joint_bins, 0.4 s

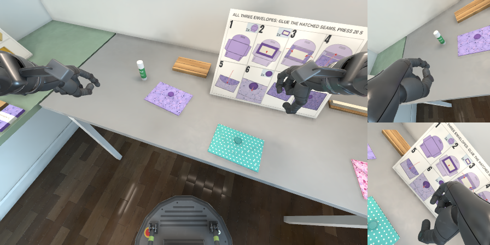R joints 119 76 -95 136 71 -78 63, 419 -269 172, 1 0 -100, 100 0 1, 21, tips 16 22 106, 17 72 108, 6 43 74, -10 40 66, -21 39 59. L joints 138 75 -116 136 73 -73 63, 420 271 172, 0 0 -100, -100 0 0, 0, tips 32 -78 95, 29 -110 121, 6 -40 64, -10 -37 59, -22 -37 55. Torso joints 185. Base. Head 0 49. Camera 147 0 492, 53 0 -85, 0 -100 0

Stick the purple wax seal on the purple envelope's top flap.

done
